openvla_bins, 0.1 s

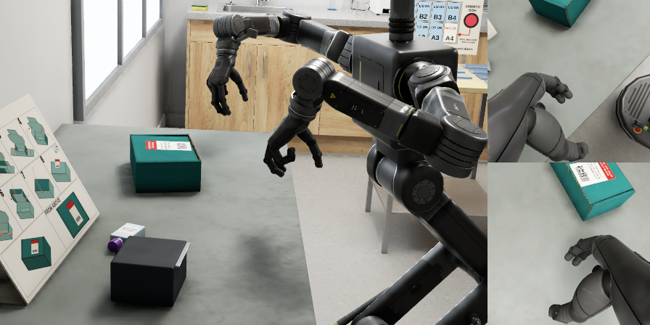R -25 -167 2199, 37 86 34, -62 51 -60, 70, tips 15 4 125, 24 90 125, 7 90 125, -10 40 66, -21 39 60. L 120 7 1665, 36 84 42, 90 -18 -41, 70, tips 15 -4 124, 23 -89 125, 7 -90 125, -10 -40 66, -22 -39 60. Base. Camera 1490, 4 -95 -30

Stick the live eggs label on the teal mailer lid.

done
